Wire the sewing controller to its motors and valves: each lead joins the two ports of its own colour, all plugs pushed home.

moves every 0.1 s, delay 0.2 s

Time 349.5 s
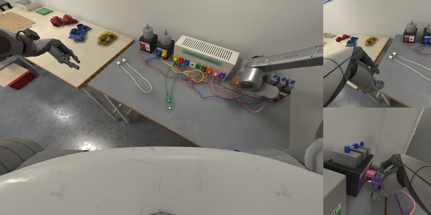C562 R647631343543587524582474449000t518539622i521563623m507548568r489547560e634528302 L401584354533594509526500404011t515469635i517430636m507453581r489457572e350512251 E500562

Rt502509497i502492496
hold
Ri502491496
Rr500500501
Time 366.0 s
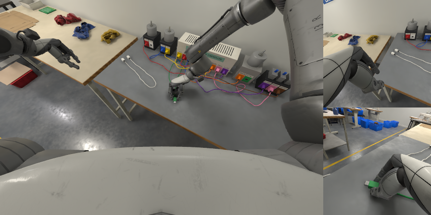C562 R519637342495591458401501515007t515532636i517563637m506547580r489544571e573516338 L401584354533594509526500404011t515469635i517430636m507453581r489457572e350512252 E500562

Rt503526491i504479490r500500497
R500506499t503525492i504480491m500500497r500500497
Rt503525492i502480491m500500497r500500497
Rt503525492m500500497r500500497
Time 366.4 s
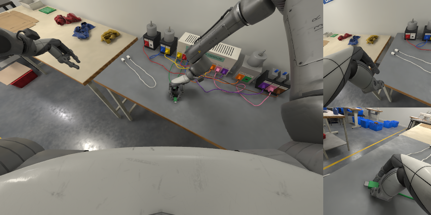C562 R519637342495591458401501515005t516532634i521560635m507547576r489544568e573516338 L401584354533594509526500404011t515469635i517430636m507453581r489457572e350512252 E500562

Rt503525492m500500497r500500497
Rt503525492m500500497r500501497
Rt502525491m500500497r500501497
R500504499t503525491m500500497r500501497
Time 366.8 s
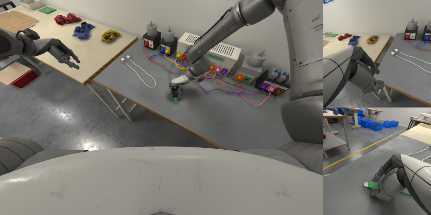C562 R519637342495591458401501515005t516532634i522560635m507547573r489544565e573516338 L401584354533594509526500404011t515469635i517430636m507453581r489457572e350512252 E500562

R500499499t503525492m500501497
R500492499t503525492r500501498
R500480498t502524492
R501469498t501517495i498486494m500501499r500502499
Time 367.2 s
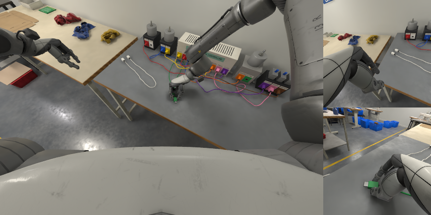C562 R519637341494591458401501515005t516533634i522560635m507548569r489545561e573515337 L401584354533594509526500404011t515469635i517430636m507453581r489457572e350512252 E500562

R501466498t501511497i497492497
R501469499t501513497i498490496
R501481499t501515496i502487495
Rt500511497i502489496
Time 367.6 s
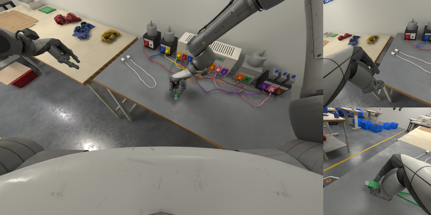C562 R519625341494591458401500515006t516533634i517562635m507549568r489547560e575506334 L401584354533594509526500404011t515469635i517430636m507453581r489457572e350512251 E500562

Rt500511497
Rt499511497
Rt499511497
Rt499511497
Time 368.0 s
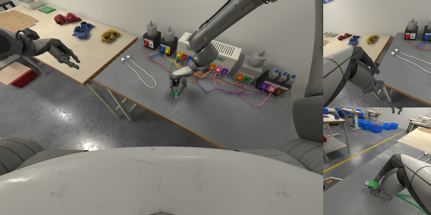C562 R519622341494591458401500515006t516533634i518562635m507549568r489547560e575502332 L401584354533594509526500404011t515469635i517430636m507453581r489457572e351512251 E500562

Rt499511497
Rt498511497
Rt498511497
Rt498511497
Rt497511497
Rt497511497
R504497502500506500500t497511497
R510492509500519500500t496511497
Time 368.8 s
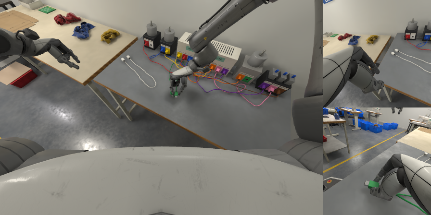C562 R519622341494591458401500515007t516533634i518562635m507549568r489547560e575503332 L401584354533594509526500404011t515469635i517430636m507453581r489457572e351512251 E500562

R516489514500529500500t496511497
R518489515500533500500t496513497i502488496
R518492515500534500500t496515496i502486495
R517494515500534500500t496517495i502483494
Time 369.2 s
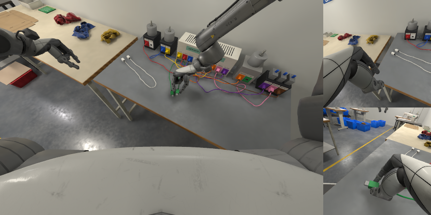C562 R521620345484591460407500537007t516532634i518562635m507549568r489547560e582500329 L402584353533594509526500404011t515469635i517430636m507453581r489457572e351512251 E500562

R516495515500534501500t496519493i503481492
R515496515500534501500t496522493i504479491
R516497514500534500500t496524492i504477490
R516497513500534500500t496524492i503478490
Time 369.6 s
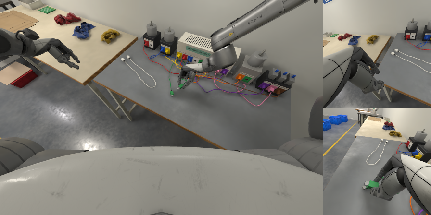C562 R527617352467590472436500577006t516533635i517561635m507549567r489547560e600500322 L401584354533594509526500404011t515469635i517430636m507453581r489457572e350512251 E500562

R516497513500534500500t496524491i501479490e548549479
R517498514501535500500t496524491e528541488
R514498515501535500500t495524491
R512498515501535500500t496523492i498481491
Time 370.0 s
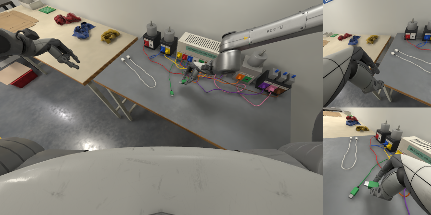C562 R532616359458590490480501598006t516533634i519561635m507549567r489547560e621516313 L401584354533594509526500404011t515469635i517430636m507453581r489457572e350512251 E500562

R511498514501534500500t496523492
R510499514501534500500t496523492
R510500514501534499500t496523492i501479490
R510501514501535499500t496523492i502478490e472511526
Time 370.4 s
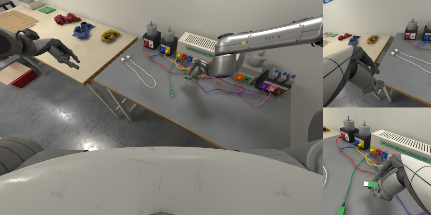C562 R539615366458590512530501595005t516533634i521561635m507549567r489547560e624526314 L401584354533594509526500404011t515469635i517430636m507453581r489457572e350512251 E500562

R509501514501535499500t495523492
R508500515501534499500t495523492i504477490
R509501515500534499500t495523492
R509502515500535500500t495523492
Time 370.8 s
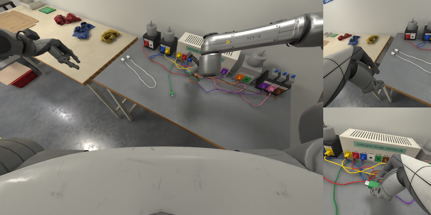C562 R544615373469590531572501570006t516533634i517561635m507549567r489547560e615531322 L401584354533594509526500404011t515469635i517430636m507453581r489457572e350512251 E500562

R508502515501535500500t494523492i501478490
R508502516501534499500t494523492i500479490
R509502516500534499500t494523492e469514516
R509503516500534499500t494523492i495483492e465505516
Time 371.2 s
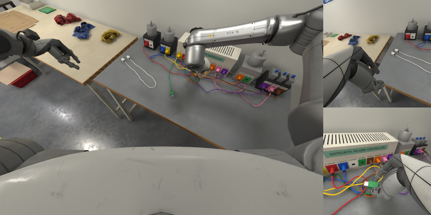C562 R549616380488590542596501526005t516533634i522561635m507549567r489547560e604537330 L401584354533594509526500404011t515469635i517430636m507453581r489457572e350512251 E500562

R510504517501534500500t495523492i489489495e461495516
R510504518501534500500t495523492i491486494e460491514
R513507521501529500500t495522492i501478490e463497512
R517510525500520500500t495521493i504475489e473506508
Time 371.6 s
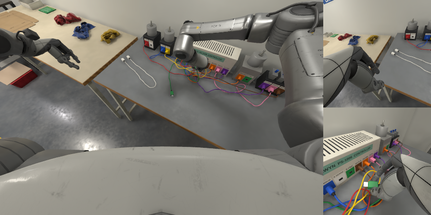C562 R553618387510590542597500477005t516534634i520561635m507549567r489547560e591539336 L401584354533594509527500404011t515469635i517430636m507453581r489457572e350512251 E500562

R518515524500511500500t495521493e482514505
R516519521t494521493
R512519515t494522492
R507517509501499500500t494523492
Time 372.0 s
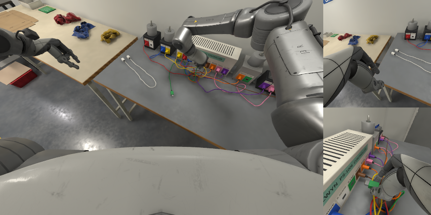C562 R560622397523590537585500448005t516533634i517561635m507549567r489547560e580540339 L401584353533594509527500404011t515469635i517430636m507453581r489457572e351512251 E500562

R504511504t494523492
R502505502t494517495i503484494
Rt496511497i502490496
Rt496511497
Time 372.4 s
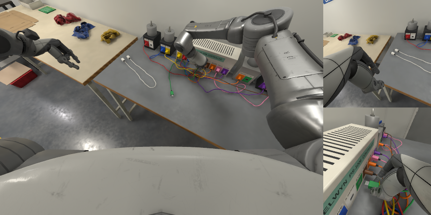C562 R563629402523590537585500447006t516533634i517561635m507549567r489547560e577546340 L401584353533594509526500404011t515469635i517430636m507453581r489457572e350512251 E500562

Rt496511497
R502499500501500500500t496512497
R503498503503501499500t496512497
R504498504503501498500t496512497
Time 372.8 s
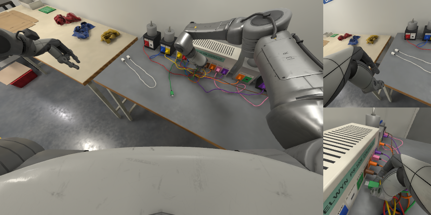C562 R563630402523590537585500447007t516532634i518561635m507549568r489547560e577546340 L401584353533594509526500404011t515469635i517430636m507453581r489457572e350512251 E500562

R503498504t496512497
R503499503t496512497
R503498502t496512497
R502499501t496512497
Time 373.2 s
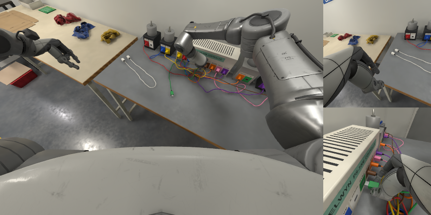C562 R564629404525588539584500446007t515532635i518561635m507549568r489547560e576546340 L401584353533594509526500404011t515469635i517430636m507453581r489457572e350512251 E500562

R502499501t496512497i501490497
R502500500t496512497
R503502499t496512497
R503503498t496512496
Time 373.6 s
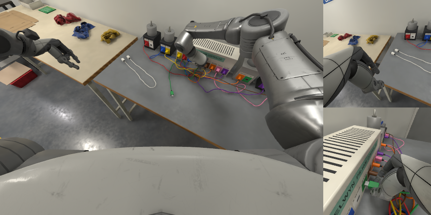C562 R564629405525588539584500446007t515532635i518561635m507549568r489547560e576546340 L401584353533594509526500404011t515469635i517430636m507453581r489457572e350512251 E500562

Rt496512496
R502500500t496512496
R502498501t496512497
Rt496513497i502488496
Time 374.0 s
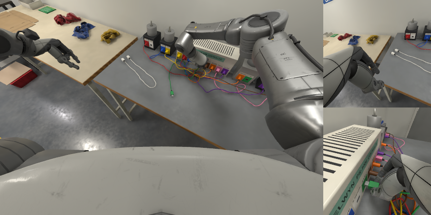C562 R565630405525588540585500447007t516532634i517562635m507549567r489547560e576547340 L401584353533594509526500404011t515469635i517430636m507453581r489457572e351512251 E500562

Rt496515496i503486495
Rt496517495i503483493
Rt496520494i503481492
Rt496522493i503479491
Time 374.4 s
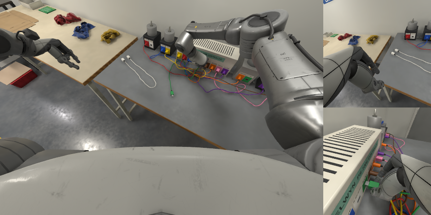C562 R565629405525588540585500447006t516532634i518562635m507549567r489547560e576547340 L401584353533594509526500404011t515469635i517430636m507453581r489457572e351512251 E500562

R501499500t498535486i506468483m500500501r500499501
Rt502546476i509458472
R503499502t502547475i509458471
R504499504t501547475i508457470
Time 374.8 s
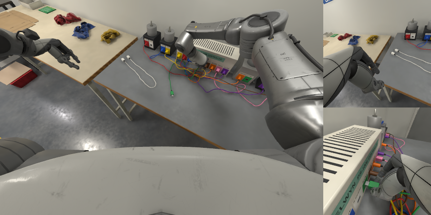C562 R565629405525588540585500447006t516533634i517561635m507549568r489547560e576547340 L401584354533594509526500404011t515469635i517430636m507453581r489457572e351512251 E500562

R505499505t501545476i509456470r500501499
R507500507501500500500t500544477m500500499
R508500507t500544477i508454469
R509499508t500543477
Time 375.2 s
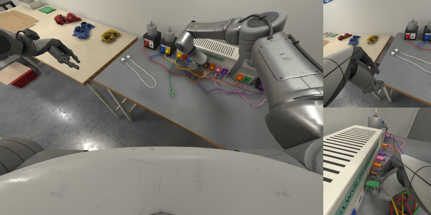C562 R566629407525588539585500447004t516535634i518562635m507549568r489546561e576547340 L402584354533594509527500404011t515469635i517430636m507453581r489457572e351512251 E500562

R509500509t506545475i509457472
R509503508t506545475
R509504507t506545475
R508504504t506545476i509457473
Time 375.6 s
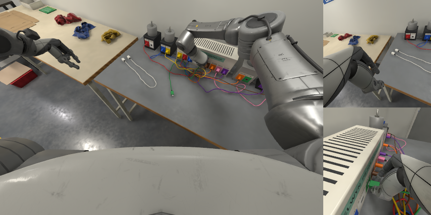C562 R566629408524589539585500447004t516536634i518563635m507549568r489547560e575548341 L402584354533594509526500404011t515469635i517430636m507453581r489457572e351512253 E500562

R507504502t506545476
R505502500t506545476
R504500499t506545475
R503500498t506545475
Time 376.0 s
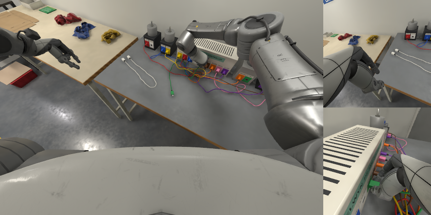C562 R567630409524588540585500447004t516535634i517562635m507549568r489547560e575548341 L402584354533594509526500404011t515469635i517430636m507453581r489457572e351512253 E500562

R503499498t506545476
Rt506545476
Rt506545476
Rt506545475
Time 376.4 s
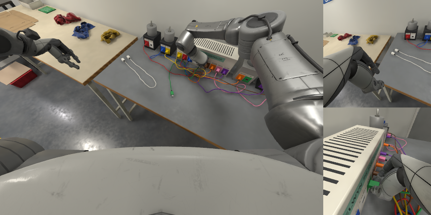C562 R566629408525588540585501447004t516535634i517562635m507549568r489547560e575547340 L402584354533594509526500404011t515469635i517430636m507453581r489457572e351512251 E500562

Rt506545475
Rt503525491i504476490
Rt500500501i500499500
Rt500499500i500501500
hold
Ri500501500
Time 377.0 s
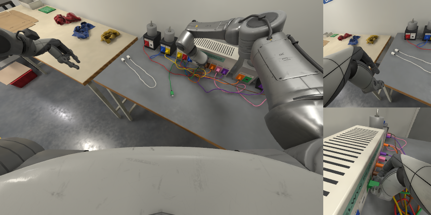C562 R566629408525588540585500447006t516534634i518562635m507549567r489547560e575547340 L402584353533594509526500404011t515469635i517430636m507453581r489457572e351512251 E500562

Rt500501499i499502500
Rt500498499i499505500m500500501r500500501
Rt500497499i499506500m500500502r500498505
Rt500498500m500498508
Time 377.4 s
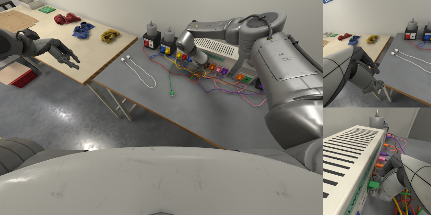C562 R566629408525588540585500447009t515531634i517564635m507549567r489547560e575547340 L401584353533594509526500404011t515469635i517430636m507453581r489457572e351512251 E500562

Ri500503500m500499505r500499506
Rt500501501i500502500m500499507r500499506
Rm500500506r500499505
Rr500498504
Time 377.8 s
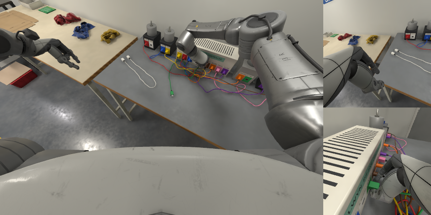C562 R566630408525588540585500447014t515528634i517570635m507547574r489545566e575547340 L401584353533594509526500404011t515469635i517430636m507453581r489457572e350512251 E500562

R501499498r500499502
R500498497m499500502
R499496496
R497493493m500500501
